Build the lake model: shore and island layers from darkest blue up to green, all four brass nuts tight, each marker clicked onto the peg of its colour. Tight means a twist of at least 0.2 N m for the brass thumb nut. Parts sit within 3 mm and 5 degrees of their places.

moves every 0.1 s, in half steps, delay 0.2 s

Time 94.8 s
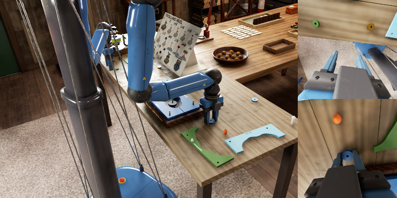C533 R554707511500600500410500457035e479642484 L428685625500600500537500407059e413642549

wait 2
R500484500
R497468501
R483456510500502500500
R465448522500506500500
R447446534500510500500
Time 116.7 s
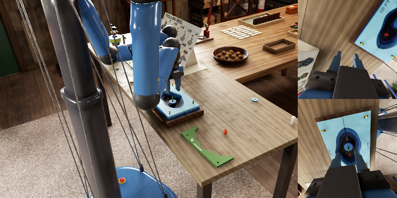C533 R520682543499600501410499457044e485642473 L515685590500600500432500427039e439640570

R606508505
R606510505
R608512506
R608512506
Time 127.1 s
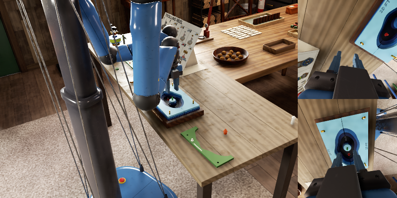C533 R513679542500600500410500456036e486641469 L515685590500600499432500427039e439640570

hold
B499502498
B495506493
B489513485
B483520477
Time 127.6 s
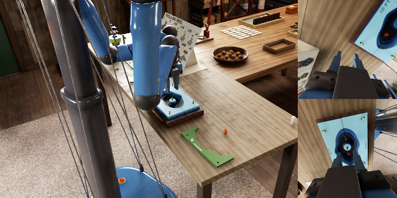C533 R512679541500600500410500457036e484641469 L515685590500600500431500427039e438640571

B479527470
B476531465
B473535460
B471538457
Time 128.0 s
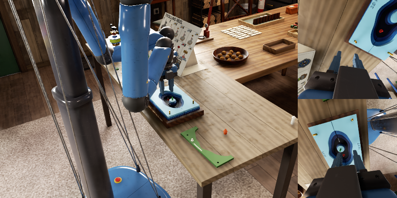C533 R502679537499600500407500464036e466641467 L508685585500600500426500433039e429640572

B470539456
B471538457
B472537458
B474534461
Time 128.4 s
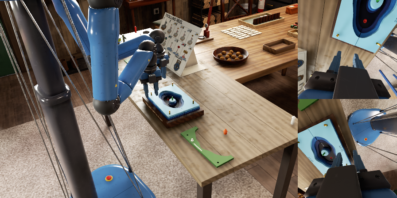C533 R484679532500600500403500477036e439641467 L496685579500600500418500443039e416640576

B477530466
B481524472
B486518479
B491511487
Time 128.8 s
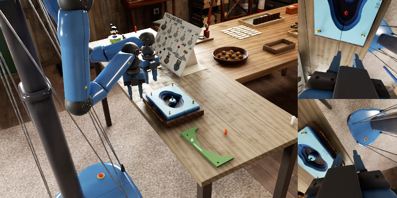C533 R467679529500600500401500488036e417641469 L485685575500600500412500453039e406640581

hold
hold
hold
hold
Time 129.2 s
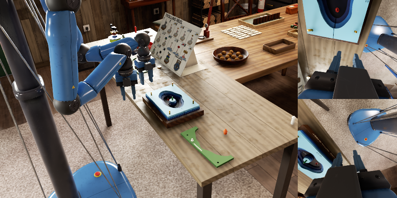C533 R463679529500600500400500491036e413641470 L482685574500600499410500456039e404640582

hold
hold
hold
hold
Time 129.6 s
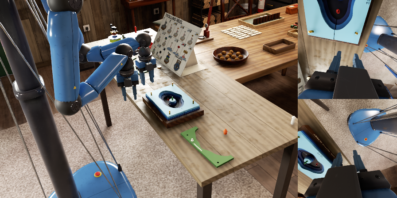C533 R463679529500600500400500491036e413641470 L483685573500600500410500456039e404640582

hold
R514502487500498500496
R530506474500494500500
R547510457500492500500
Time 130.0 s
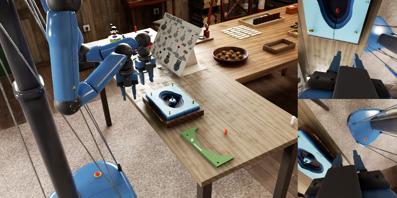C533 R463679528500600500400500491036e412641470 L482685573500600500410500456039e404640582

R563512444500490500500
R571514437500488500500
R574514435498488499500
R577514434498488499500
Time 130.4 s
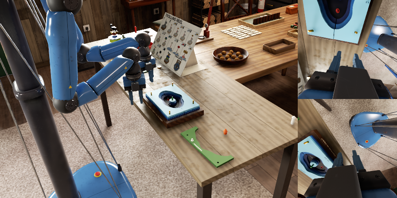C533 R477682516499600501402499483032e410641477 L482685574500600499410500456039e404640582

R578514433498486499500
R577514432498486496500
R576514433498488496500
R574514435498488499500
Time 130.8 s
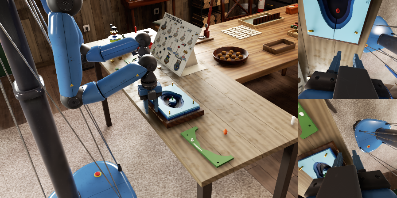C533 R492685504499600501403499474032e418643485 L482685574500600499410500456039e404640582

R576514433498488499500
R577514432498488499500
R576514433498486499500
R577514434498486499500
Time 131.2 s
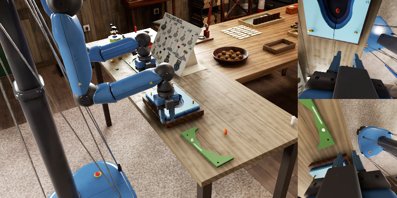C533 R508688489499600501406500466032e432643487 L482685573500600499410500456039e404640582

R577514434498488499500
R573516436498488499500
R568516440498488499500
R554518454498490499500
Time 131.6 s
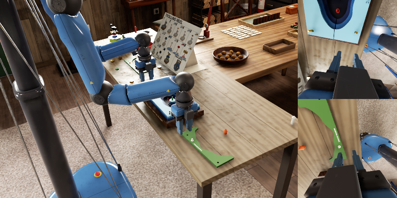C533 R525692474499600501410500457032e448641484 L482685573500600500410500456039e404640582

R535518471
R517512485
R505506496
hold
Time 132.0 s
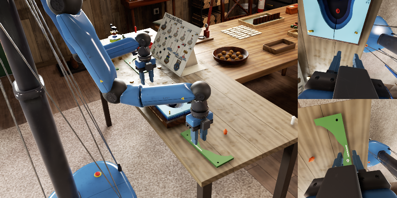C533 R535696466499600501413499451032e457638481 L483685573500600500410500456039e404640582

hold
R502500501500498500500
hold
hold
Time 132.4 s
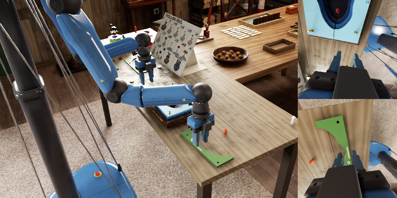C533 R535697465500600500413500451032e457638481 L482685574500600500410500456039e404640582

hold
R498514503
R498528506
R499538504499500497500
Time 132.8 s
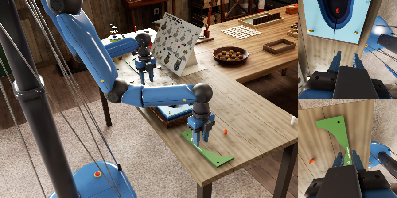C533 R536697466500600500413500451032e457638481 L482685573500600500410500456039e404640582

R503538502
R501530503500500500500
R500518500
hold
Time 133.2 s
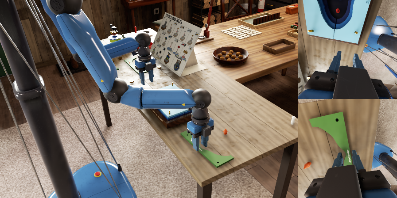C533 R536705466500600500413500451032e457638481 L482685573500600500410500456039e404640582

hold
R499500502500500500468
hold
hold
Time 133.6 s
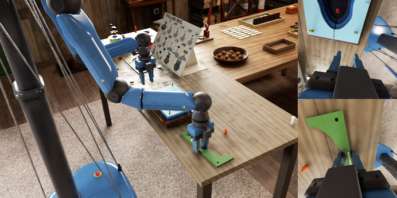C533 R536707466500600500413500451032e458638481 L482685573500600500410500456039e404640582

hold
hold
hold
hold
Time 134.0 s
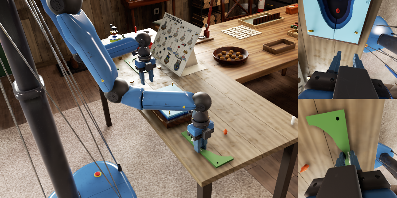C533 R536707467500600500413500451020e458638481 L482685573500600500410500456039e404640582

hold
R500484500
R500464500
R499444504
R498432510500496500500
R498440523500478500500
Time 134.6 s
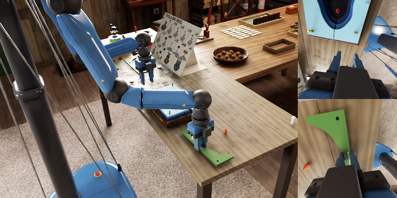C533 R536700467500600500413500451020e457638481 L482685573500600500410500456039e404640582

R498458535500458500500
R497470547500446500500
R495478553502440501500
R494482557501438503500
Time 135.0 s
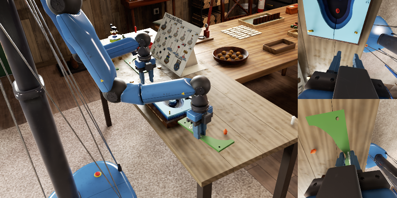C533 R535690473501600500426500433020e455639483 L482685573500600500410500456039e404640582

R495484560500440500500
R493486559500440500500
R493488559500440500500
R496488558500440500500
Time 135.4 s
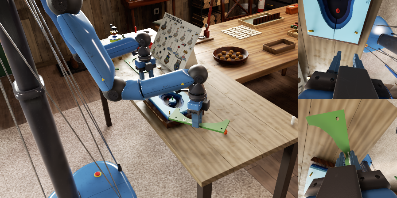C533 R534686486500600500465500406020e454639487 L482685573500600500410500456039e404640582

R496490558500440500500
R495492560502440501500
R495494560502440501500
R497494561500440500500
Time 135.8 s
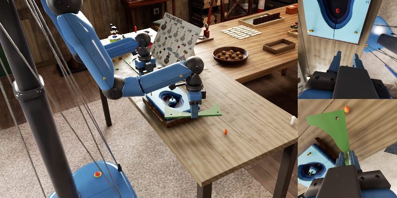C533 R532684500500600500517500401020e454639490 L482685573500600500410500456039e404640582

R494494561500440500500
R494496561500440500500
R495496560503440499500
R495496560503440499500
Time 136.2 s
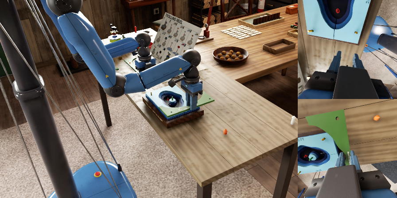C533 R532683512500600499555500416020e455639494 L482685573500600500410500456039e404640582

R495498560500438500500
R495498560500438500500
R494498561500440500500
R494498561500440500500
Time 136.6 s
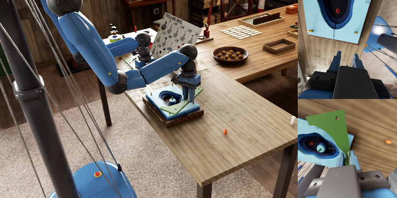C533 R530683527500600500590500456020e457638499 L482685573500600500410500456039e404640582

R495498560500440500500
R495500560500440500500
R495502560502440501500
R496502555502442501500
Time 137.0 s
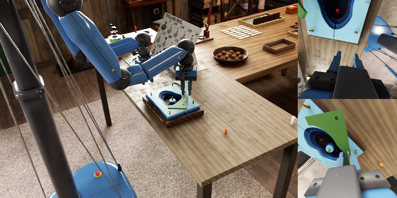C533 R529683539500600499600500495020e459636504 L482685574500600500410500456039e404640582

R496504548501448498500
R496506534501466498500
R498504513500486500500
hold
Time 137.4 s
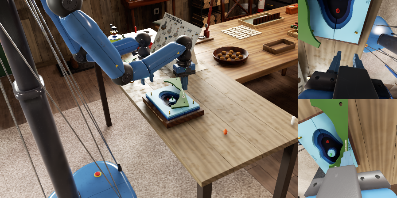C533 R528684551500600500593500536000e461634509 L482685574500600500410500456039e404640582

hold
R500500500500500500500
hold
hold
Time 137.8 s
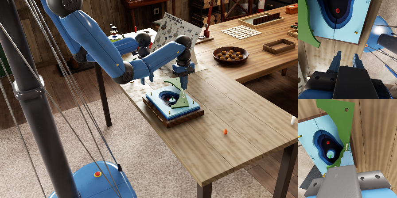C533 R528684552500600500592500539000e461634509 L482685573500600500410500456039e404640582

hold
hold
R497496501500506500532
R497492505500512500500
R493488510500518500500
